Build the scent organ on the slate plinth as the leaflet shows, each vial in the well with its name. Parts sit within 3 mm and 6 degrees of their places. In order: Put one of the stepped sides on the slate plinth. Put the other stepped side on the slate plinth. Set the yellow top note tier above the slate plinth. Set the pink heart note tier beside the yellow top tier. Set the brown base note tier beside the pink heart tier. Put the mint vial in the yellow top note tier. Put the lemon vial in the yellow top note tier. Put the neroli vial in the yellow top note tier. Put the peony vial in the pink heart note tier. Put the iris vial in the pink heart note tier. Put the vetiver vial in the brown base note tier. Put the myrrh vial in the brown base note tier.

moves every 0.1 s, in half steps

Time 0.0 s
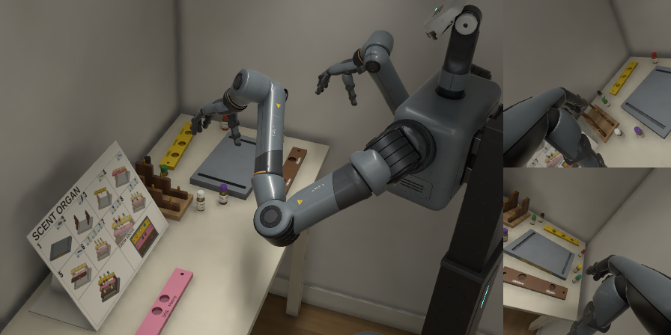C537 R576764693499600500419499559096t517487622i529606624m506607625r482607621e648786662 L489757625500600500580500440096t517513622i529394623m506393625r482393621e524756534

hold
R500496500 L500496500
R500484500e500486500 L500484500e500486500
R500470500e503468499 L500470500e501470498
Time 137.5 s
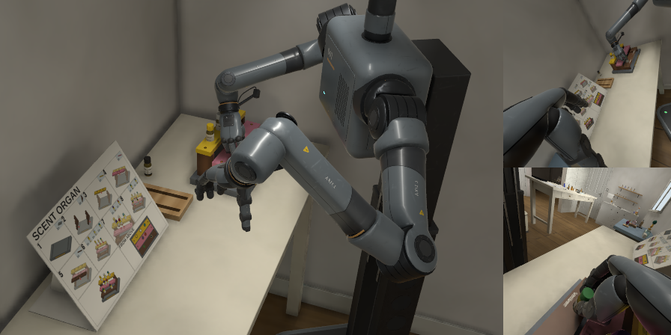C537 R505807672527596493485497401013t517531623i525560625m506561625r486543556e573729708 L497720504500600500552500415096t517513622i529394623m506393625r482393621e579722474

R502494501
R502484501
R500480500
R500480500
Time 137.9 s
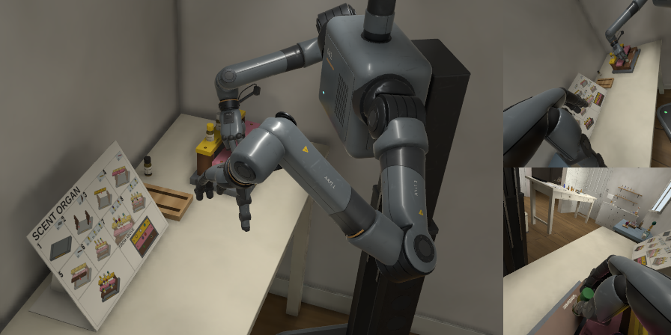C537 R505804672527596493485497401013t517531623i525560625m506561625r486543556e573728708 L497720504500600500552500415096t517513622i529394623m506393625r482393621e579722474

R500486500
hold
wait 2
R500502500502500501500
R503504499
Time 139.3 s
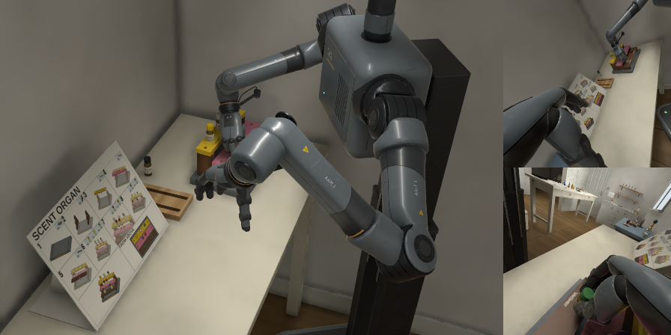C537 R505807672527596494485498401013t517531623i525560625m506561625r486543556e573729708 L497720504500600500552500415096t517513622i529394623m506393625r482393621e579722474

hold
Ri499492497m500492497
Rt500507498i500496499m500496499
R500500500t500499500i500501500m500501500
hold
R500498500t500498500i500502500m500502500
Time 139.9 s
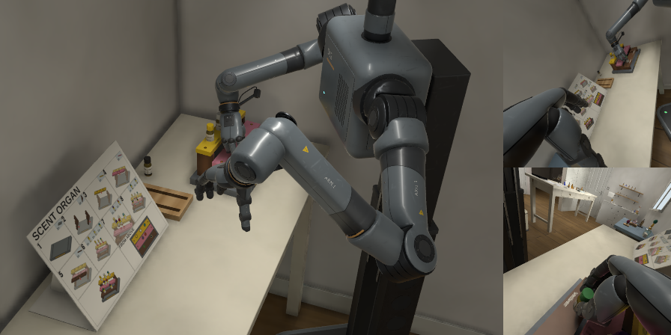C537 R505807672527596494485498401016t517529623i525561626m506562625r486543556e573729708 L497720504500600500552500415096t517513622i529394623m506393625r482393621e579722474

R500490500t500498500i500502500m500502500
R500478500t500497500i500503500m500504500
R497454497499504502500t500492500i501511499m500509500r500499504
R489432491501508503500i501510499r500499505
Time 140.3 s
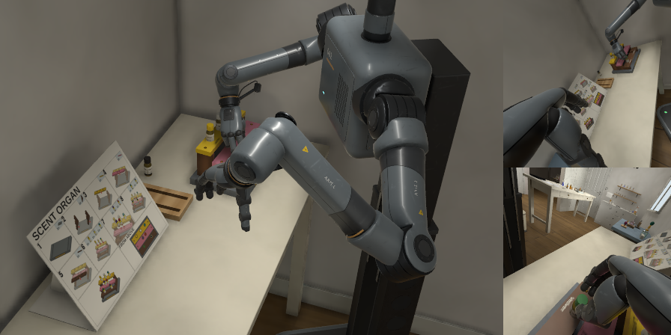C537 R504800671526596493483498401028t517524623i525568625m506569625r487542558e575727709 L497720504500600500552500415096t517513622i529394623m506393625r482393621e579722474

R463428469502516505500t500495500i501507499r500499505
R431434447501524507500t500499500r500499506
R408454441501530507500r500499505
R393474444502534510500r500499504
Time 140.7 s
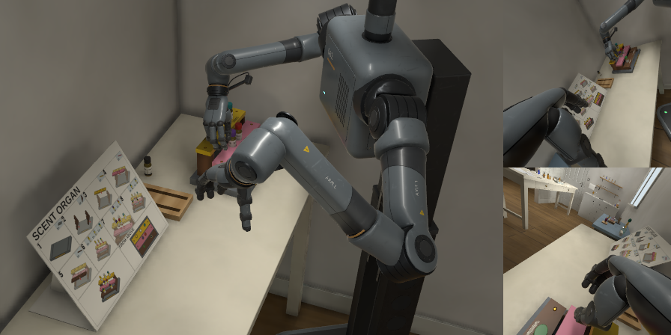C537 R491788662520597491468498405035t517521623i526572624m506572625r487541565e571727710 L497720504500600500552500415096t517513622i529394623m506393625r482393621e579722474

R386490456504538510500
R380496471506540511500
R377500494506542511500
R378502516508542512500
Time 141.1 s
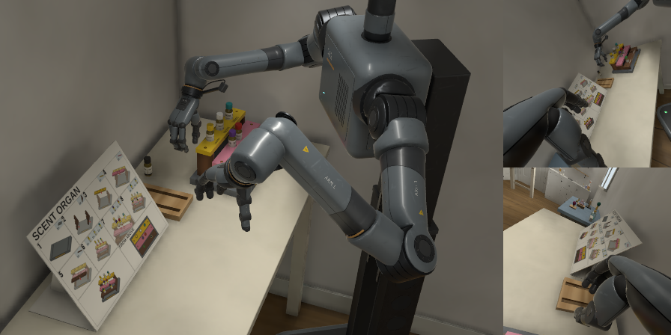C537 R465786656511599490442498419034t517521623i526572624m506572625r487540566e557733705 L497720504500600500552500415096t517513622i529394623m506393625r482393621e579722474

R384510538509540510500
R392520556509540510500
R401534569509538508500
R414548575509534508500
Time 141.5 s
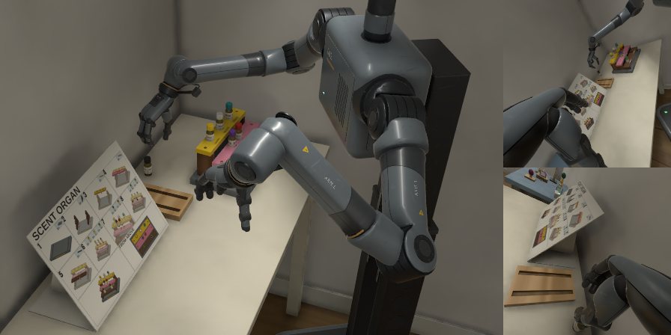C537 R439791669503600494419499442034t517521623i526572624m506572625r487540566e545737700 L497720504500600500552500415096t517513622i529394623m506393625r482393621e579722474

R438566565510530507500
R457576549508524506500
R477564529507516505500
R493544512506508502500
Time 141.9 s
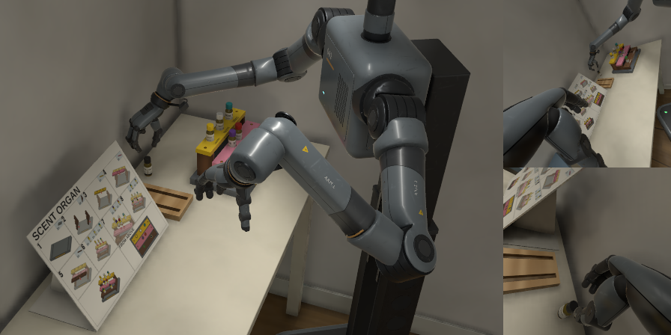C537 R430805677499600498411499455034t517521623i526572624m506572625r487540566e538740694 L496720504500600500552500415096t517513622i529394623m506393625r482393621e579722474

R502524505504504502500
hold
R502504501
hold
